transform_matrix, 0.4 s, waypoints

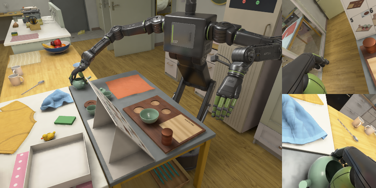R 531 -582 801, 0 1 -100, 63 -78 -1, 94, tips 15 -9 124, 21 100 125, 4 100 125, -12 95 122, -27 93 108. L 498 403 978, 0 0 -100, -100 -1 0, 96, tips 15 12 123, 21 -104 125, 4 -106 126, -12 -107 122, -28 -104 102. Base. Camera 1184 562 1444, -65 -55 -52, -63 78 -3
right matrix: 0.780 0.626 -0.002 0.531 0.626 -0.780 0.006 -0.582 0.002 -0.006 -1.000 0.801; gripper: 0.094; thumb: 0.015 -0.009 0.124; index: 0.021 0.100 0.125; middle: 0.004 0.100 0.125; ring: -0.012 0.095 0.122; little: -0.027 0.093 0.108
left matrix: 0.012 -1.000 -0.002 0.498 -1.000 -0.012 -0.004 0.403 0.004 0.002 -1.000 0.978; gripper: 0.096; thumb: 0.015 0.012 0.123; index: 0.021 -0.104 0.125; middle: 0.004 -0.106 0.126; ring: -0.012 -0.107 0.122; little: -0.028 -0.104 0.102
base: 0.000 0.000 0.000

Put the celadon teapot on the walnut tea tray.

right matrix: 0.780 0.626 -0.002 0.531 0.626 -0.780 0.005 -0.582 0.001 -0.005 -1.000 0.801; gripper: 0.075; thumb: 0.015 0.024 0.127; index: 0.021 0.080 0.128; middle: 0.005 0.089 0.125; ring: -0.012 0.090 0.122; little: -0.027 0.096 0.106
left index: 0.021 -0.106 0.125; ring: -0.012 -0.106 0.122
